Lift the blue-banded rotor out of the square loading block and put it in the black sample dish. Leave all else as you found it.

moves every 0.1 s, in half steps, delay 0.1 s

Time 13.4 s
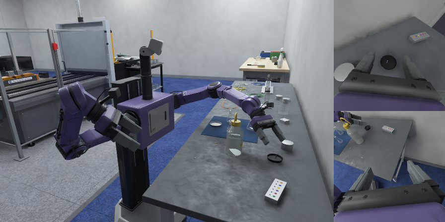C519 R477576403575565508507504400094e402601445 L617613471527554420405501469075e574584594

L488456539
L494474524
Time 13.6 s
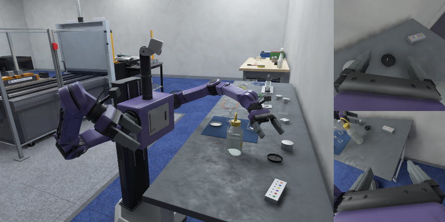C519 R477576403575565508507504400094e402601445 L616608475527553420405501469094e574581599

hold
L499496504
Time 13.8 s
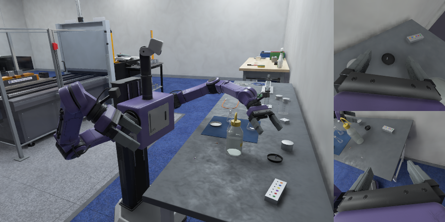C519 R477576403575565508507504400094e402601445 L615605478527554420405501469094e574580602

hold
hold
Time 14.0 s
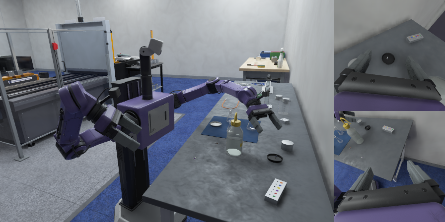C519 R477576403575565508507504400094e402601445 L615605478527554420405500469094e574580602

hold
hold
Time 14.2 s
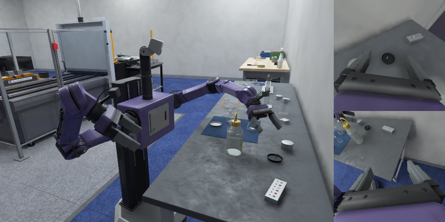C519 R477576403575565508507504400094e402601445 L615605478526554420405500469094e574580602

hold
hold
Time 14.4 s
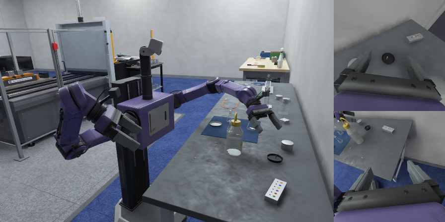C519 R477576403575565508507504400094e402601445 L615605478526554420405500469094e574580602

hold
hold
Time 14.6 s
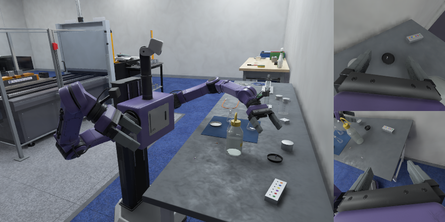C519 R477576403575565508507504400094e402601445 L615605478526554420405500469094e574580602

done
